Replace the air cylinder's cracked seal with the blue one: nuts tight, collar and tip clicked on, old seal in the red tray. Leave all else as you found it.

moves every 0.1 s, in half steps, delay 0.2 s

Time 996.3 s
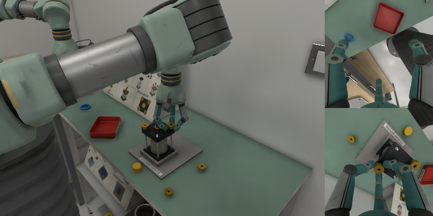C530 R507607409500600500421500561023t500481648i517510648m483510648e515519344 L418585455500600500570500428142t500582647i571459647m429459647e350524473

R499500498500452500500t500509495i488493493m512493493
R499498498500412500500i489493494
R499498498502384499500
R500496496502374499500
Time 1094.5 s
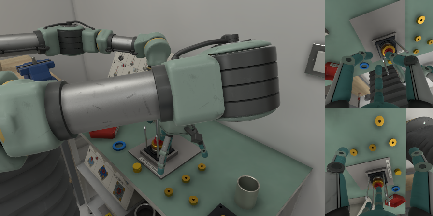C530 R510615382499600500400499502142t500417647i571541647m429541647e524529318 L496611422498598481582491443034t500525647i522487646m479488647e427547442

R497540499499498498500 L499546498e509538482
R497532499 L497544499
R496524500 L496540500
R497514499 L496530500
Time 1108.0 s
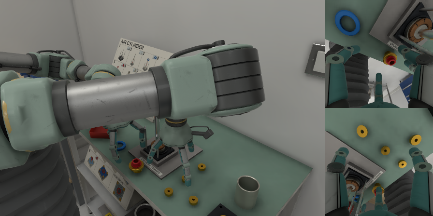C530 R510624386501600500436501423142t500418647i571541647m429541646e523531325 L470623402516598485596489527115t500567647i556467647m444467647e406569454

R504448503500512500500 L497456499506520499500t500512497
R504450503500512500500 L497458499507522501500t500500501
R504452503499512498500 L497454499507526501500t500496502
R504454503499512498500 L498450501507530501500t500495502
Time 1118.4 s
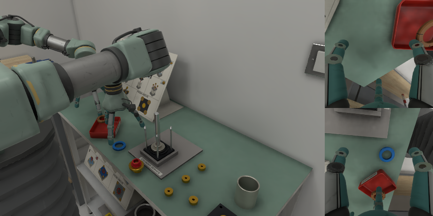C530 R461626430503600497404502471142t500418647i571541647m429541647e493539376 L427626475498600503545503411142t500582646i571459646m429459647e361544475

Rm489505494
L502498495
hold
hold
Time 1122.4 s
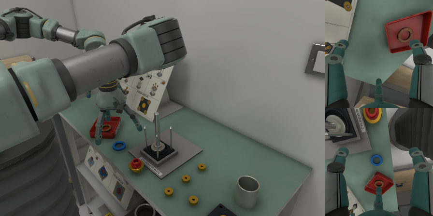C530 R460615414502600496400503506142t500418647i571541647m429541646e502531367 L442615472500600504512504401142t500582647i571459646m429459647e374537473

R495508439499532498500 L564508455501534502500
R491516444497534499500 L563516456502534499500
R489524449497534499500 L559524458502534499500
R486532456498534501500 L557530459502534499500
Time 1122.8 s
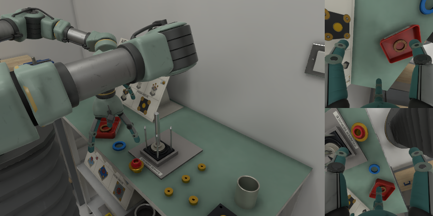C530 R459617404502600495403503526142t500418647i571541647m429541646e506533362 L454617465500600504491504400142t500582647i571459646m429459647e386538470

R483538459500534500500 L557536459502534499500
R482542462500534500500 L556540460501534497500
R485540467500532500500 L549540461501532497500
R485536472498528501500 L544534463502528499500
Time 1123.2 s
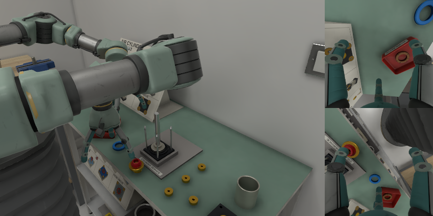C530 R456624397500600494411503546142t500418647i571541647m429541646e508540359 L464624458501600505471505405142t500582647i571459646m429459647e397542466

R488528477498524501500 L535528468502524499500
R489522483499518498500 L529520474500518500500
R494514488499512498500 L519514481500512500500
R494508492500508500500 L511508487500508500500
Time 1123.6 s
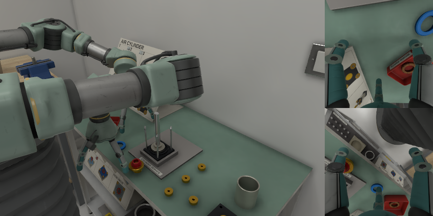C530 R454630393499600494419503559142t500418647i571541647m429541646e508547358 L471630452502600505456506410142t500582647i571459646m429459647e405546461

hold
R498500496 L501500497
hold
L499498498
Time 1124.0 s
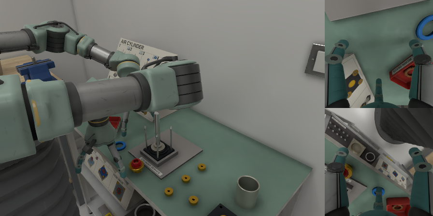C530 R454631392499600494422503562142t500418647i571541647m429541646e508548357 L473631451502600505453505412142t500582647i571459646m429459647e407547460

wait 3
L498496496
R499498498
hold
hold
R499504498 L498502496501500497500
R498512496 L498508496
R496520497 L496516497
R496522497502500499500e494512505 L496520497
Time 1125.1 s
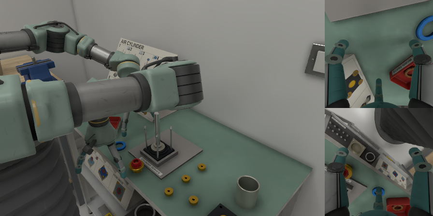C530 R454632392499600494422503562142t500418647i571541647m429541646e508549357 L473632451503600505453506412142t500582647i571459646m429459647e407547460

R497518499 L496518497
R497510499 L496512497
R497504499 L497506499
R496502497
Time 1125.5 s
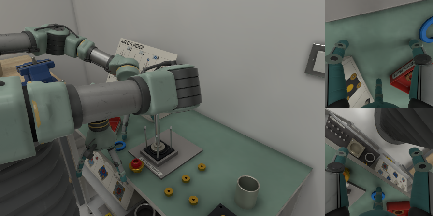C530 R454635392499600494421503562142t500418647i571541647m429541646e508551358 L473635450503600505453506412142t500582647i571459646m429459647e407550460

L497500499
hold
hold
R497498504 L493498495
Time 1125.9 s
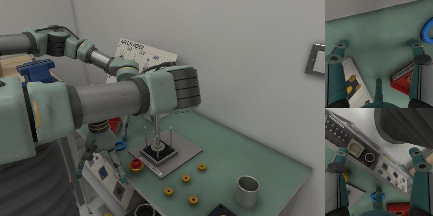C530 R453636392499600494422503562142t500418647i571541647m429541646e508551358 L473636450503600505453506412142t500582647i571459646m429459647e407550460

R498498510m501499501 L488498490501502502500t500499500
R498498514 L488498486
R500498513 L490496485
R502498512 L493496486t500500499
R503498510 L495498487
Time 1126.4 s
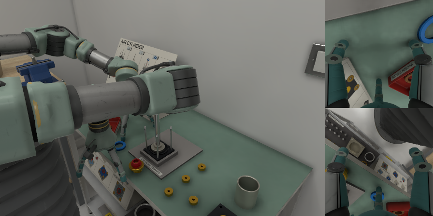C530 R453636393499600494422503562142t500418647i571541647m429541647e507551359 L471636449503600505452506412142t500581647i571459646m429459647e406550460

R502498508 L497498490t500501500
R503500505 L497498490
R502500504m497501499
R502500504497500499500m496502498 Lt500504499
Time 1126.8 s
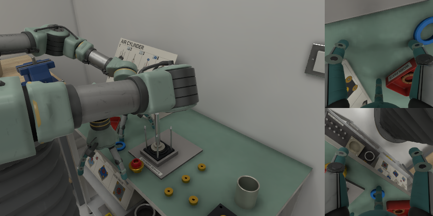C530 R454636395499600495421503562142t500418647i571541647m432539648e507551359 L471636447503600506452506412142t500580647i571459646m429459647e406550460

R501500502m495503498 Lt500505498
Rm494503497 Lt500506498
Rm492504497
Rm492504496 Lt500507497
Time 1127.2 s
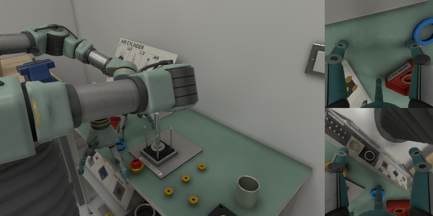C530 R454636396500600494421503562142t500418647i571541647m433539648e506551360 L471636447503600506452506412142t500579648i571459646m429459647e406550460

R500500500m491504496 L498498496t500507497
R500498500m490504495 L498496496t500508496
R500496500m490505495 L498494496t500509496
R499494498m489505495 L498492496
R499490498500500500500m489505495 L498490496t500508497
R499486498 L498488496t500508497
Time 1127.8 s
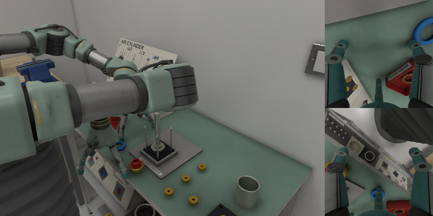C530 R454636395499600494421504562142t500418647i571541647m432540648e506551360 L471635448503600506452506412142t500580647i571459646m429459647e406549460

R500474500m490505495 L498476496
R503460501m490505495 L497462495500498500500
R509446500502496499500 L497448495500494500500
R519440497502490499500m489505494 L497440495500488500500
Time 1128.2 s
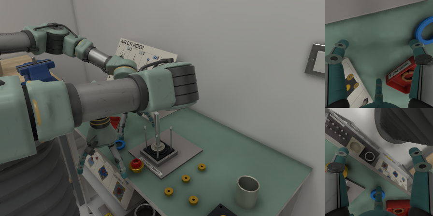C530 R454633395499600493421504561142t500418647i571541647m430540647e507549359 L471633448503600506452507412142t500583646i571459646m429459647e406547461

R527440495502484499500 L499442494498484501500
R533446494501482502500 L499446494498482501500
R537450494501480502500 L499452494498480501500
R543452496502478499500 L497452495500476500500
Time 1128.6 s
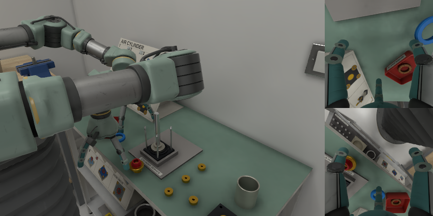C530 R457624394500600493417504556142t500418647i571541647m430541647e510540356 L471623448502600506458507409142t500582646i571459646m429459647e405541462

R549448495502474499500 L496450493500472500500
R555442494502470499500 L496444493498468501500
R560438494500468500500 L497440490498468501500e502482499
R563436494502466499500 L498438488498466501500e499478498
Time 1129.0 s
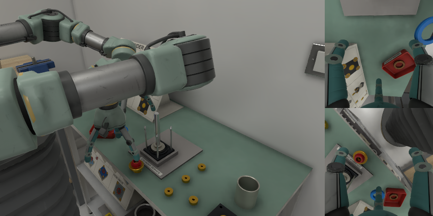C530 R465616393501600493410503544142t500418647i571541647m429541647e513532350 L471615448502600507472507404142t500582647i571459646m429459647e404535462

R563436496502466499500m489505495e511440456 L497438486500466500500
R562440497503466501500e507450458 L496440484500466500500
R562436502503466501500m490505495 L495436482500466500500
R560438502502466499500 L497438481497466499500
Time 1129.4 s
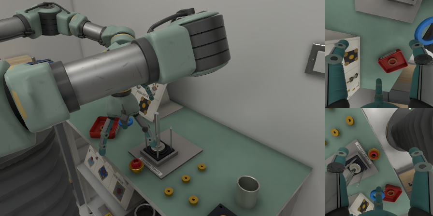C530 R476606391502600493403504525142t500418647i571541647m428541646e516522342 L470605447500600507492507401142t500582647i571459646m429459647e404531462

R563442503500466500500 L501444479497464499500
R564448502500466500500 L506450477498464501500
R570458504502466499500 L510460472500466500500
R573470502502466499500 L517470468500466500500
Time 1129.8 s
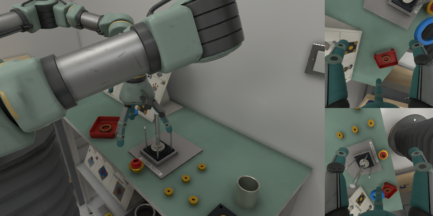C530 R488596392503600494400503504142t500417647i571541647m428541647e517514335 L470595445499600506513506401142t500582647i571459646m429459647e404525461

R577480500502466499500 L523482466500466500500
R579488499500468500500 L528488463497468499500
R577492500502470499500m490505495 L529494465497470499500
R568496501502472499500 L527496466499472498500
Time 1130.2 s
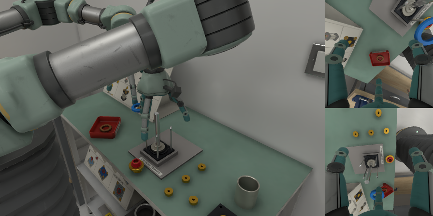C530 R501591392504600495401503483142t500417647i571541647m429541647e518511329 L474591441497600507533507406142t500581647i571459646m429459647e409524458

R556496503502476499500 L523496470500476500500
R542496503500480500500m491504494 L517496473500480500500
R528496501500488500500 L512496480
R514496502500492500500m491504494 L509496486499492498500t500508497
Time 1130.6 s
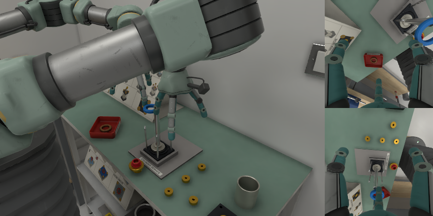C530 R514591392505600496405503468142t500417647i571541647m428542647e519512327 L478591436496600506548507412142t500581647i571459646m429459647e414524454

R505496502
hold
hold
hold
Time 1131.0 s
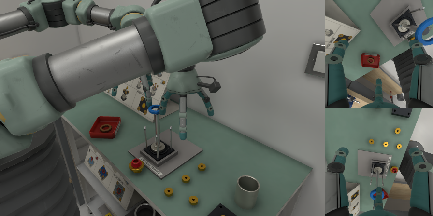C530 R517591392505600496407503463142t500417647i571541647m430541646e519512326 L480590434496600506552507415142t500583647i571459646m429459647e415524453

R496504500m490504496 L499504494
R494512501 L499514494t500506497
R494530501 L499530494
R494544501 L500544496
R494562501 L498562496t500507496
